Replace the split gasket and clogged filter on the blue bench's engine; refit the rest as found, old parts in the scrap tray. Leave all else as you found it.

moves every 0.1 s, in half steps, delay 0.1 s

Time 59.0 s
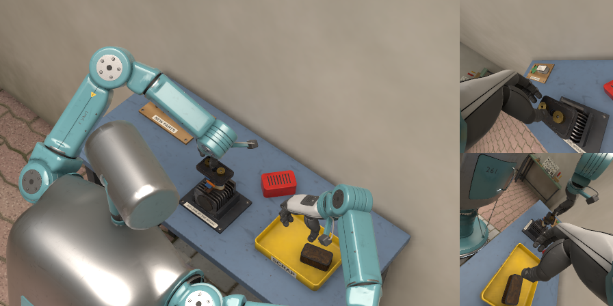C552 R538876492500600501425500566053t515513625i521581625m504580626e557841409 L485877546500600500513500401026t515474625i521433625m504433625e428802554

L501500497500616500500
L501498497500616500500e402526566
L499500498498616501500
L499500498500610500500e407548556
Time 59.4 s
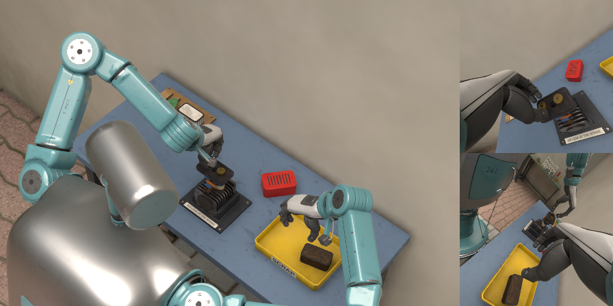C552 R538876492500600501425499566053t515513625i521581625m504580626e557841409 L486877545500600500434500425026t515474625i521433625m504433625e408807567

L497502499499604498500
L497502499498598501500
L498500501498592501500
L501500502500588500500
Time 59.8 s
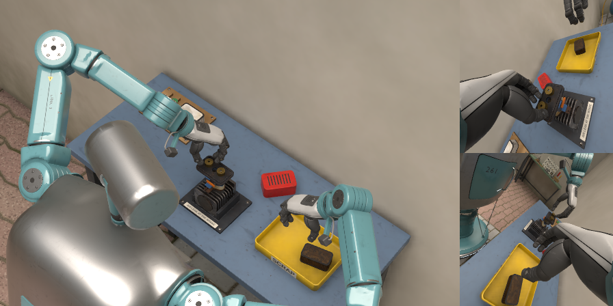C552 R538876492500600501425500566053t515513625i521581625m504580626e557841409 L485877544499600500400499491026t515474625i521433625m504433625e395818575

L501500502499590498500e502590535
L498500501500592500500e525612534
L497502502500600500500e542600522
L497502502500610500500
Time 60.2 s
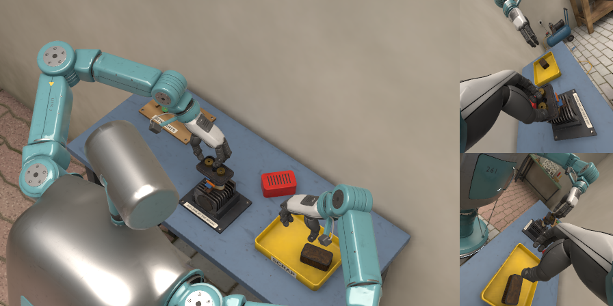C552 R538876492500600501425500566053t515513625i521581625m504580626e557841409 L485877545499600500416500554026t515474625i521433625m504433625e399837581

L498500501500616500500
L500500500502618499500
L500502500502618499500e602502472
L499502503503618501500
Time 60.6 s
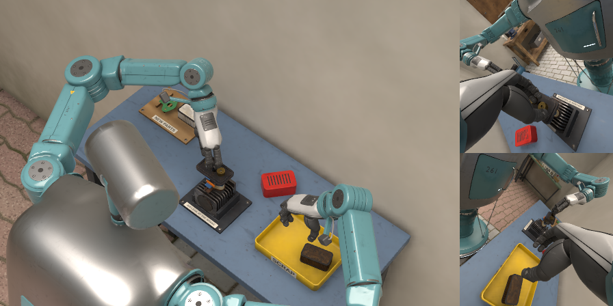C552 R538876492500600501425500566053t515513625i521581625m504580626e557841409 L484877545500600499483501599026t515474625i521433625m504433625e418843578

L499500503503618501500e599482454
L501500502503618501500e588456448
L501500502504618499500e574426442
L501504502504618499500e557404435
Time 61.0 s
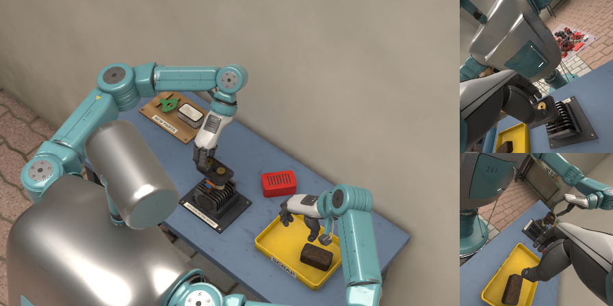C552 R538876492500600501425500566053t515513625i521581625m504580626e557841409 L484877545500600498564501577026t515474625i521433625m504433625e436835567

L502508503503618501500t500494500i500504500m500505500e546408433
L502512503503618501500e532436444
L501512502502592499500t500494500i500504500m500505500e519466468
L501508502500544500500t500500499i500504500m500505500
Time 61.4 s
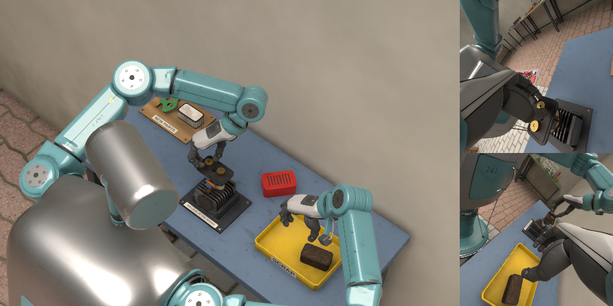C552 R538876492500600501425500566053t515513625i521581625m504580626e557841409 L485879546500600500599500512020t515471625i521435625m504436625e442823558

L498502501500504500500t500500499i500504500m500505500
L498502501500484500500i500504500m500505500
L500502500500456500500i500505500m500500499
Re500498500 L499500498500418500500t500499500i500505500m500499499e487508516
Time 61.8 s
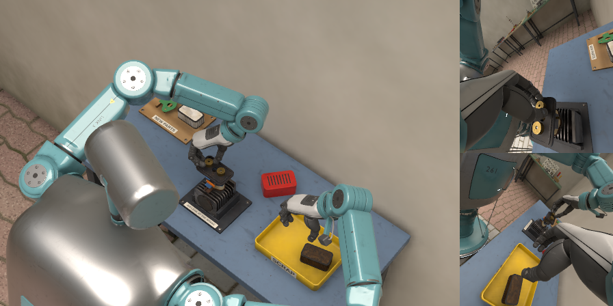C552 R538876492500600501425500566053t515513625i521581625m504580626e557841409 L484880546500600500600500498017t515472624i521440625m504441626e443822557

L499500498500392500500i499500500m500502499
L499500498502384499500t500492498i499503498m500505499
L499500498499382498500t501485496i499508496m500507498
L501500497499382498500t502482494i499511495m500508497e419520559
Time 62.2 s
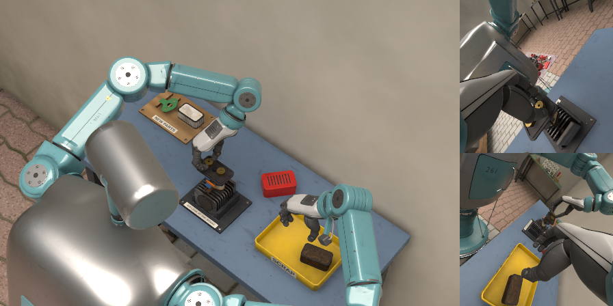C552 R538876492500600501425500566053t515513625i521581625m504580626e557841409 L484880546500600501571500571014t515471624i521442625m504441625e434824565

L501500497500382500500t502481494i499511496m501508497e410538563
L501498497500382500500t502481494i499512496m501509497
L502498499499382498500
L502498499499382498500m500509496
